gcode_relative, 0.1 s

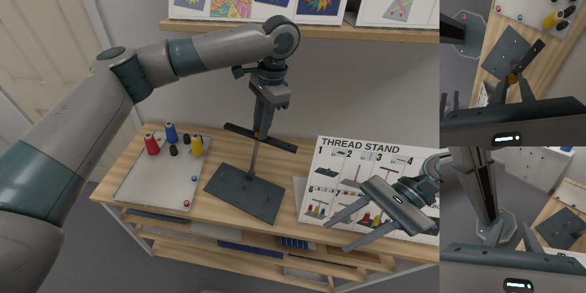R 332 -270 146, -35 69 -64, 89 45 0, 49. L 582 -72 258, 0 0 -100, 91 40 0, 29. Base. Head 6 45. Camera 136 6 630, 70 7 -71, 10 -99 0

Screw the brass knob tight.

T2 G91 G1 X0.0 Y0.0 Z0.0 A0.0 B0.0 C0.0 S19.2
